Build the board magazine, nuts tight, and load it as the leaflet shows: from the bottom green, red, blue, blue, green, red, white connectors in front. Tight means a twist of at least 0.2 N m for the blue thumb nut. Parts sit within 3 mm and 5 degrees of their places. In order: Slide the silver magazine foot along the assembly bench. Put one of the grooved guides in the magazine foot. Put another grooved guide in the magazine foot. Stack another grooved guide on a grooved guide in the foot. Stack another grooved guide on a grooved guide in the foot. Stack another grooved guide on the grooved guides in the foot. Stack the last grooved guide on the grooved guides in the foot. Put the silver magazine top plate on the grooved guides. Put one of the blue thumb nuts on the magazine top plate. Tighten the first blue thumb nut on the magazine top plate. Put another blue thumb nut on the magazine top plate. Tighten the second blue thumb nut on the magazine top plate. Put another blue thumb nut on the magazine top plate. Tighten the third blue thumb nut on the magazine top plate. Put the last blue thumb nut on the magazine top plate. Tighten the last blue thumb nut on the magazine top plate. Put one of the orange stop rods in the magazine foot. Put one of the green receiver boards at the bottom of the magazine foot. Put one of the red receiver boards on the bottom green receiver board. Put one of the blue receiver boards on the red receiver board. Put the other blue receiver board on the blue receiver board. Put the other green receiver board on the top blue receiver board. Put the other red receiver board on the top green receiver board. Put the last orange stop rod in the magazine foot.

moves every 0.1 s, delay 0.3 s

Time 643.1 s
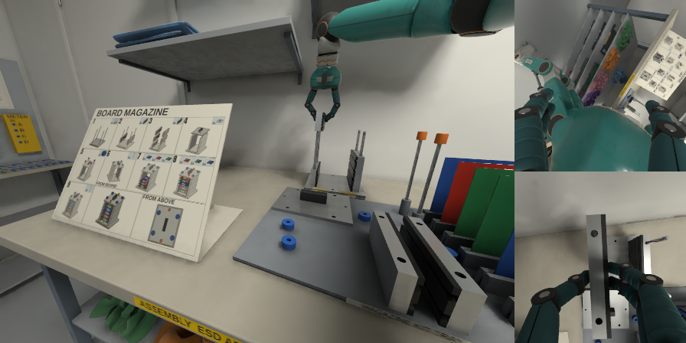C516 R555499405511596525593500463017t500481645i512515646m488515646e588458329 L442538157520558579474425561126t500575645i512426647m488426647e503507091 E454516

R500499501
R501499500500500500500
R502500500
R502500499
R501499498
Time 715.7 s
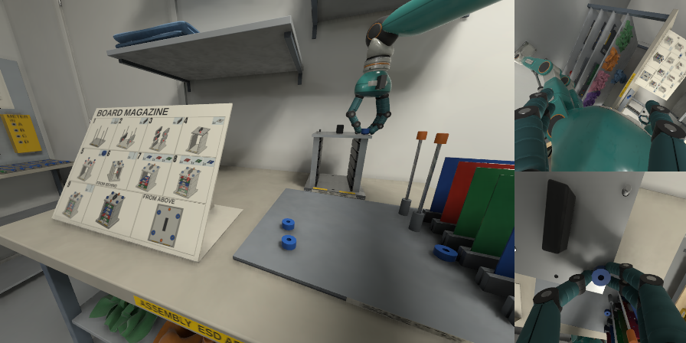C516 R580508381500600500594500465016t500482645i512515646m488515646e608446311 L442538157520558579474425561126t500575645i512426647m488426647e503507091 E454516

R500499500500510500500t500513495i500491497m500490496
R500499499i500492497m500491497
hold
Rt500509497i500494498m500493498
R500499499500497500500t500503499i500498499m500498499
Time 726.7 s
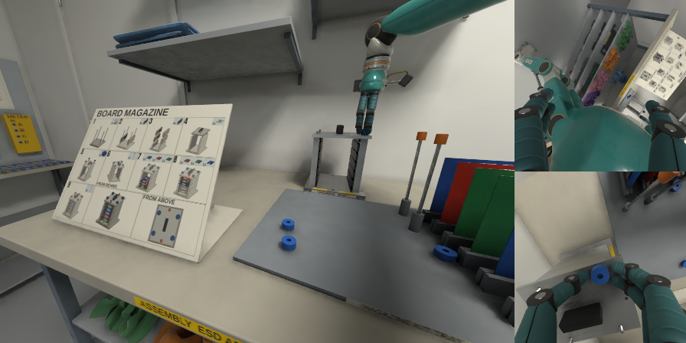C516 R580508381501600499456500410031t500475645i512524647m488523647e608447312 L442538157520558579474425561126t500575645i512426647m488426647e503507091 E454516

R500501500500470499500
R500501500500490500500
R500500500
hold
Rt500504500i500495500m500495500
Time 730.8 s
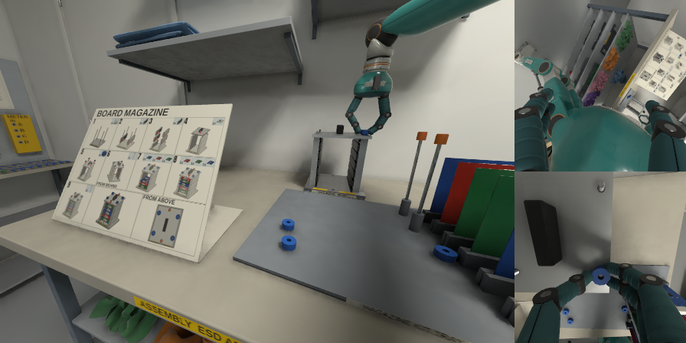C516 R580509381500600501600500492015t500482645i512515646m488515646e608445311 L442538157520558579474425561126t500575645i512426647m488426647e503507091 E454516

hold
R500499500500497500500t500511496i500491497m500491497
R500498500500493500500t500503499i500497499m500497499
R500498500500487500500t500499500i500501500m500501500
R500497500500482500500t500498500i500502500m500502500
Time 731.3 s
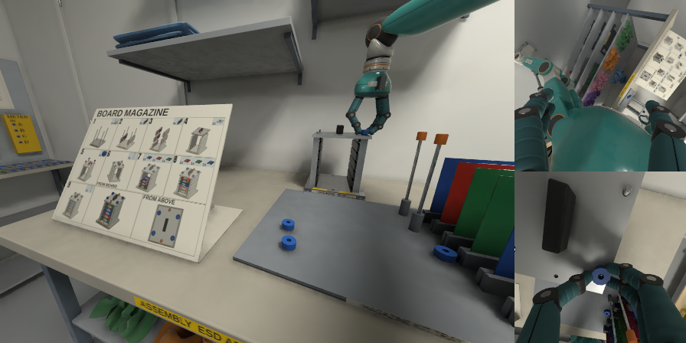C516 R580509381500600501600500497016t500482645i512515646m488515646e608445311 L442538157520558579474425561126t500575645i512426647m488426647e503507091 E454516

R501498501501475499500t500497500i500503500m500504500
R500500501501469499500t500496500i500505500m500506500
R500501500500466499500t500495500i500505500m500507500
R500501500500468499500i500504500m500505500
R500501500500480500500t500499500
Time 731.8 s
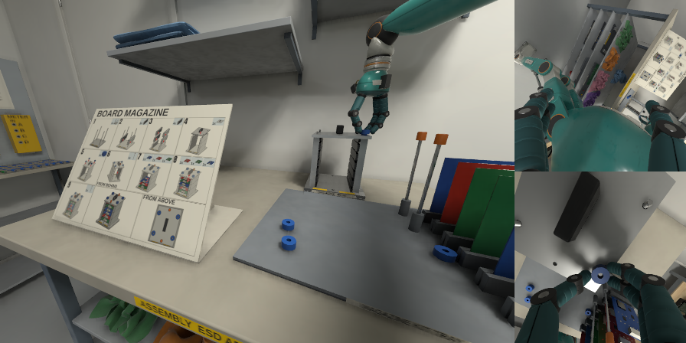C516 R580508381500600502594499535023t500478645i512519647m488518646e608445311 L442538157520558579474425561126t500575645i512426647m488426647e503507091 E454516

hold
Ri500501500
hold
Rt500504500i500496500m500496500
Rt500505500i500495500m500495500
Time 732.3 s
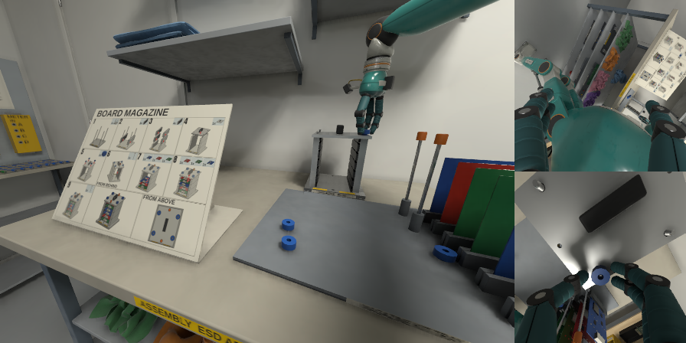C516 R580508381500600502579499562031t500475645i512523647m488523647e608445311 L442538157520558579474425561126t500575645i512426647m488426647e503507091 E454516

R501500500t500505500i500495500
Rt500505500i500495500m500495500
Rt500501500i500495500m500495500
Rt500499500i500495500m500495500
R500500500t500499500i500495500m500498500
Rt500507498i500496499m500496499
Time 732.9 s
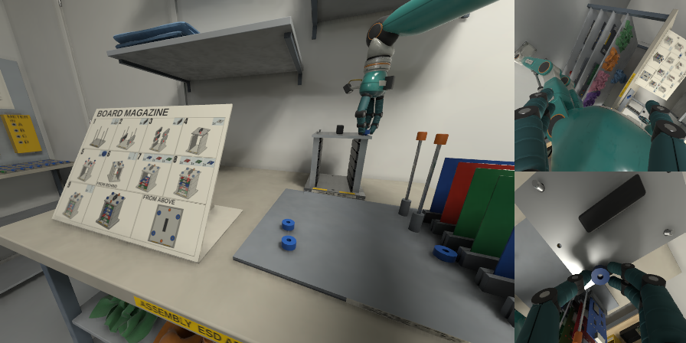C516 R580508381500600502579499562020t500480646i512517647m488517647e608445311 L442538157520558579474425561126t500575645i512426647m488426647e503507091 E454516

Rt500519492i500489495m500489495
Rt500528487i500482492m500481492
Rt500521490i500485493m500485493
Rt500521491m500484494
Ri500484493m500484493
R501499500500501500500t500522490
R501499500500502500500m500483493
R501499500500506500500t500523490i500483493
R501499500500510500500t500525487i500481491m500481491
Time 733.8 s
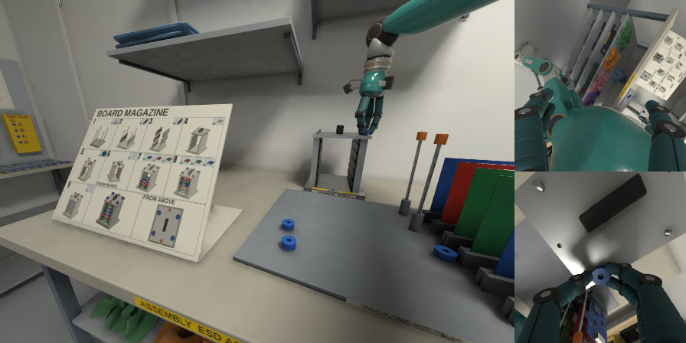C516 R580508381500600502579499562015t500482645i512514646m488515646e608445310 L442538157520558579474425561126t500575645i512426647m488426647e503507091 E454516

R501499500500514500500t500528485i500479490m500479490
R501499499500518500500
R501499499500519500500
R501499499500518501500t500528486
R501499499500514501500
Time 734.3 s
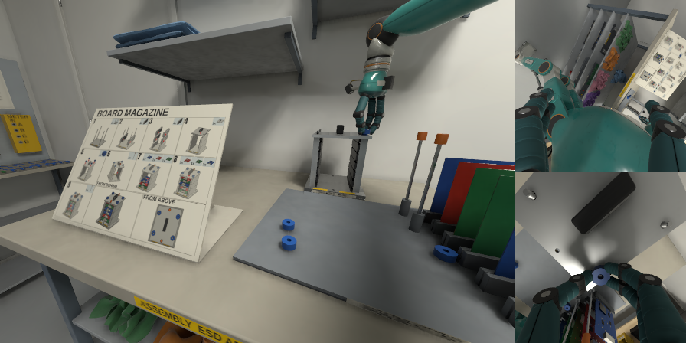C516 R580508381500600502588499547014t500482645i512514646m488515646e608445310 L442538157520558579474425561126t500575645i512426647m488426647e503507091 E454516

R501499499499510500500
R501499498499508500500
R501499498500507500500
R501499498500507500500
R501499498500507500500
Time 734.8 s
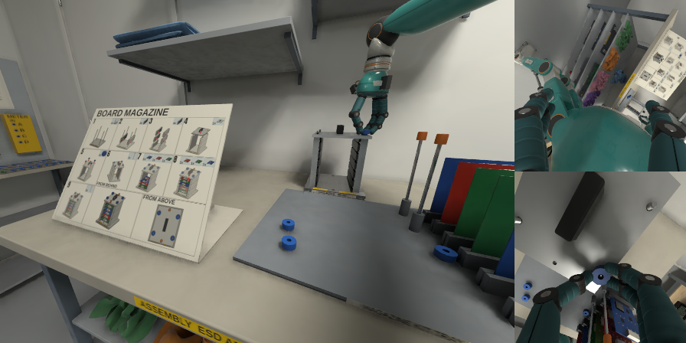C516 R580509381500600501597499524014t500482645i512514646m488515646e608445310 L442538157520558579474425561126t500575645i512426647m488426647e503507091 E454516

R501499498499508500500
R501499498499508500500
R501499498500507500500
R500499498500507500500
R500499498499508500500
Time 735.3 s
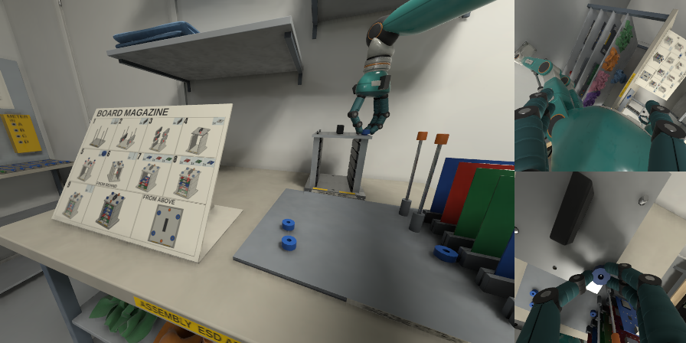C516 R580508381500600501599499512014t500482645i512514646m488515646e608445310 L442538157520558579474425561126t500575645i512426647m488426647e503507091 E454516

R501499498499508501500
R501499498500508501500
R500500499500498499500
hold
hold
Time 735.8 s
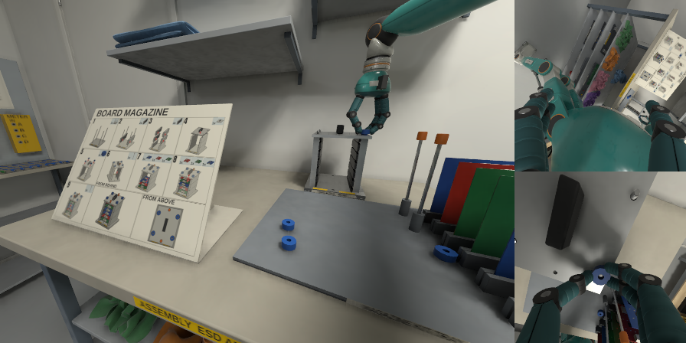C516 R580508381500600501600500502014t500482645i512513646m488515646e608445310 L442538157520558579474425561126t500575645i512426647m488426647e503507091 E454516

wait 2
R500499499t500515494i500489496m500489496
R500498499t500499500i500499500m500499500
Rt500498500i500501500m500501500
R500498499t500498500i500503500m500502500
Rt500497500i500504500m500503500
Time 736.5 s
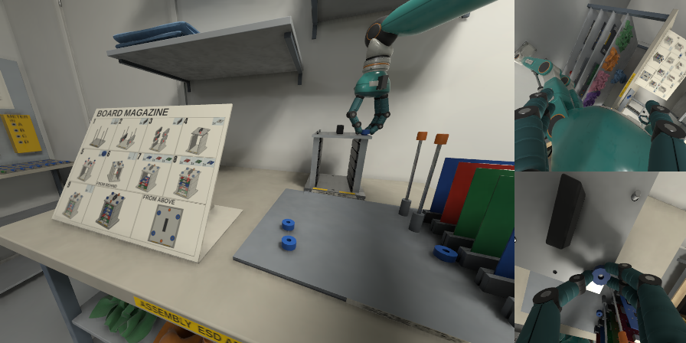C516 R580508381501600501600499505017t500481645i512514647m488516647e608445311 L442538157520558579474425561126t500575645i512426647m488426647e503507091 E454516

Rt500494500i500509500m500507500
Rt500494500i500509500m500507500
Rt500497500i500508500
R500498500i500503500
R500487500
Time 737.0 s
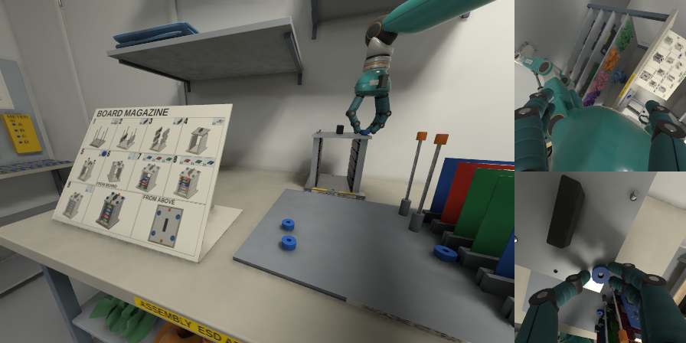C516 R580508381501600501600499505029t500475645i512522647m488522647e608445311 L442538157520558579474425561126t500575645i512426647m488426647e503507091 E454516

R499475500500499500500i500499500
R495470496500494500500
R489473491500488500500
R478492483500481500500
R469514475500475500500
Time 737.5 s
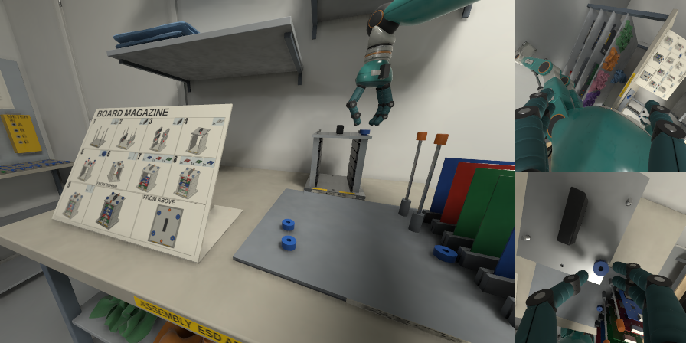C516 R579499380501600501600499509033t500474645i512525647m488525647e608444310 L442538157520558579474425561126t500575645i512426647m488426647e503507091 E454516

R464524472499470500500
R465525471499468500500
R465525472500467500500
R466524473500466500500
R466524473499465500500
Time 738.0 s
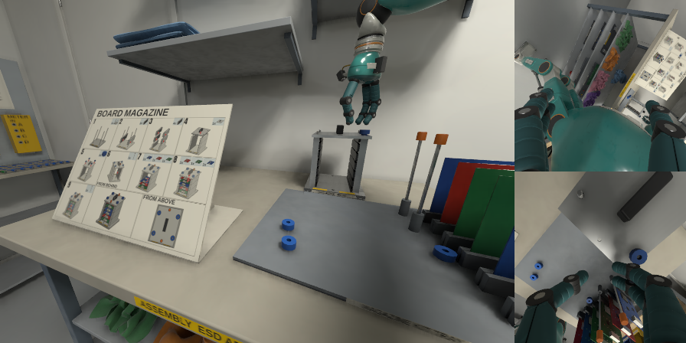C516 R563504367501600501584499555033t500474645i512525647m488525647e609441307 L442538157520558579474425561126t500575645i512426647m488426647e503507091 E454516

R466524473499465500500
R467523474499466500500
R467523474499466500500
R466524473500467500500
R465525472500467500500
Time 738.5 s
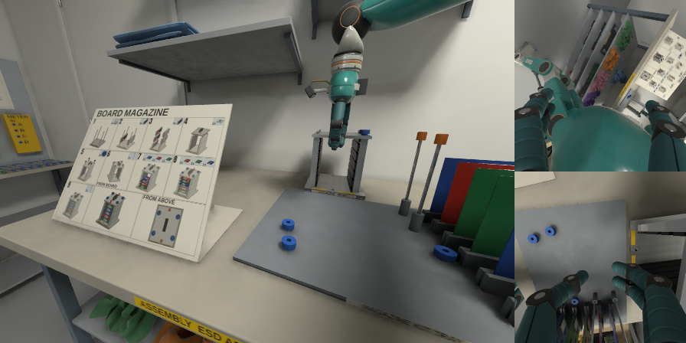C516 R544518352500600501532499595033t500474645i512525647m488525647e607446312 L442538157520558579474425561126t500575645i512426647m488426647e503507091 E454516

R465525472499469500500
R466524473499472500500
R468525475500475500500e477530521
R472526478500479500500
R483526486500487500500
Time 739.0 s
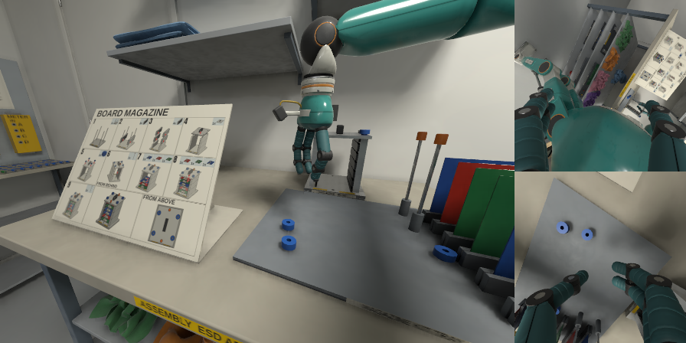C516 R526531336500600500472500596033t500474645i512525647m488525647e598462324 L442538157520558579474425561126t500575645i512426647m488426647e503507091 E454516

R494523495500495500500
R500514499500498500500
hold
hold
hold
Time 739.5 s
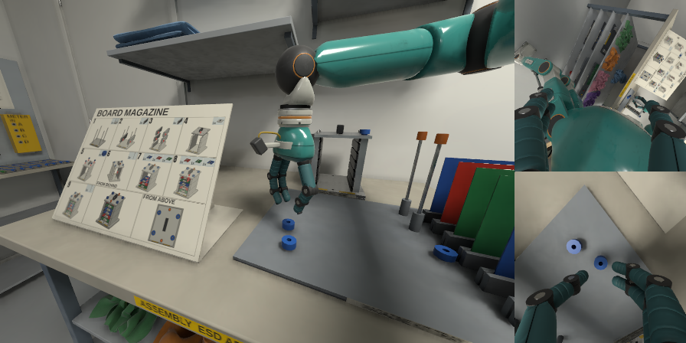C516 R518543329501600500451501587033t500474645i512525647m488525647e591472330 L442538157520558579474425561126t500575645i512426647m488426647e503507091 E454516

R500511500500501501500
R500522500499501501500
R500525500
R500521500
R500512500
hold
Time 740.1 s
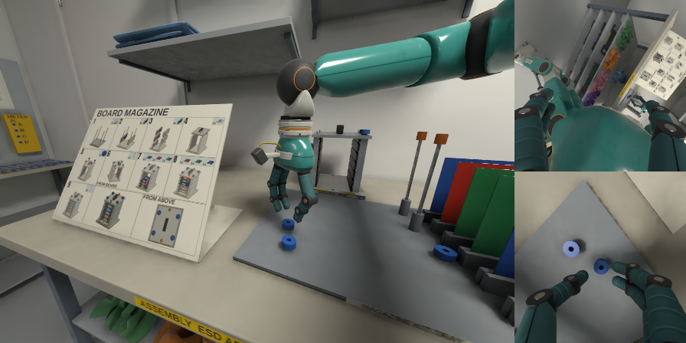C516 R518551329500600499452501588033t500474645i512525647m488525647e591476330 L442538157520558579474425561126t500575645i512426647m488426647e503507091 E454516

hold
R500501500t500504500i500496500m500496500
R500502500t500505500i500495500m500495500
Ri500495500m500495500
Rt500505500i500495500m500495500
Rt500505500i500495500m500495500
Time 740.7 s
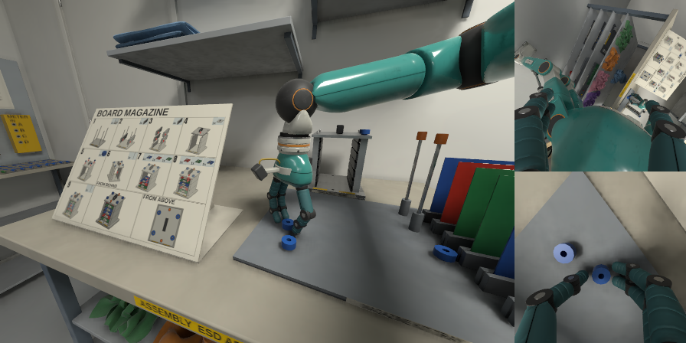C516 R518554329500600499452501588028t500477645i512522647m488522647e590477330 L442538157520558579474425561126t500575645i512426647m488426647e503507091 E454516

Ri500495500m500495500
Rt500499500i500494500m500495500
Rt500504499i500497499m500497499
Rt500512495i500492496m500492496
Rt500520492i500488495m500488495
R500498500t500520491i500487494m500487494
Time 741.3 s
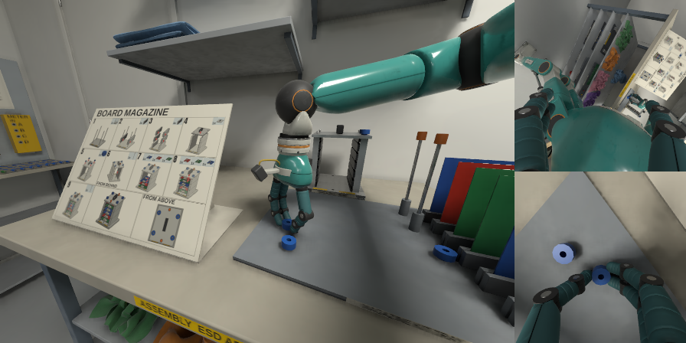C516 R518554329500600499452501588018t500480646i512516647m488516647e590477330 L442538157520558579474425561126t500575645i512426647m488426647e503507091 E454516

R500487500i500487495m500486495
R502474503500497500500
R508469513500490500500
R515469524500482500500m500485494
R520468531500474499500
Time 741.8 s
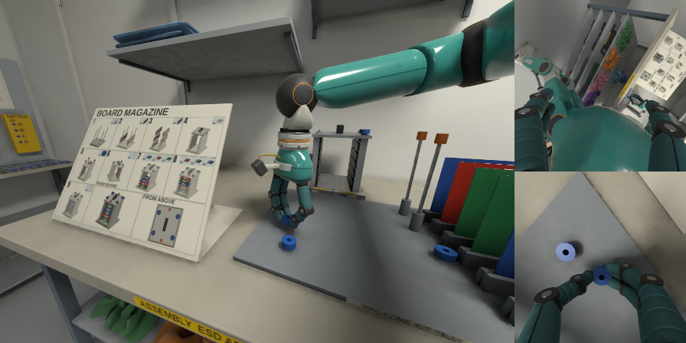C516 R518548330500600499450501587015t500484645i512515646m488516646e591474330 L442538157520558579474425561126t500575645i512426647m488426647e503507091 E454516

R522467533500469499500
R522467533500465500500
R521469532500464500500
R519470531500464499500
R519471529500464499500
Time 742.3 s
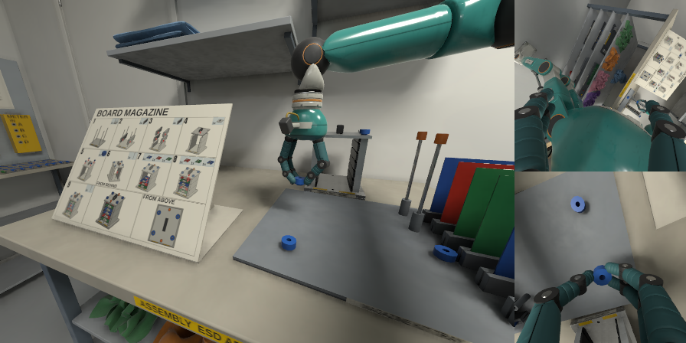C516 R528531346500600499415500552014t500484644i512514646m488516646e599461324 L442538157520558579474425561126t500575645i512426647m488426647e503507091 E454516

R519471529500464499500
R519471529501463499500
R518471529501463500500
R519472531500464499500
R518475535500464499500
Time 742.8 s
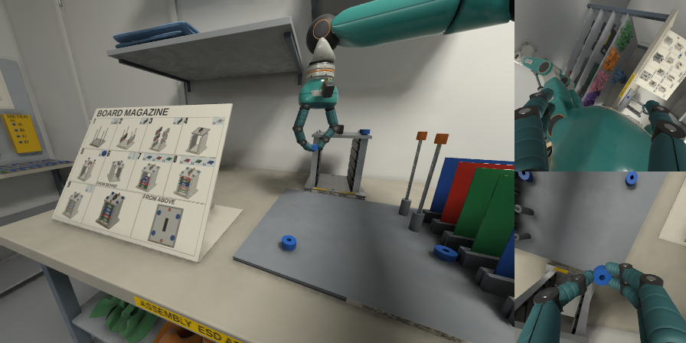C516 R539514363501600499401501486014t500484644i512515646m488517646e600457322 L442538157520558579474425561126t500575645i512426647m488426647e503507091 E454516

R516478540501465499500
R513483544501468499500e475510516
R509490543501473499500e470509517
R505501531501480499500
R502513519501486499500
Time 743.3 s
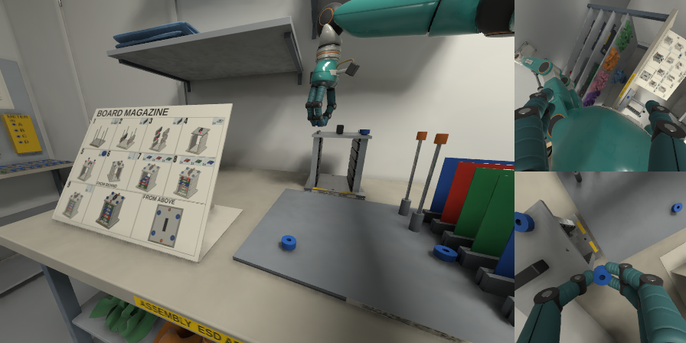C516 R548502384501600500430500428014t500484644i512514646m488517646e592461327 L442539157520558579474425561126t500575645i512426647m488426647e503507091 E454516

R502507509
R501503502501498499500
R500501500
hold
hold
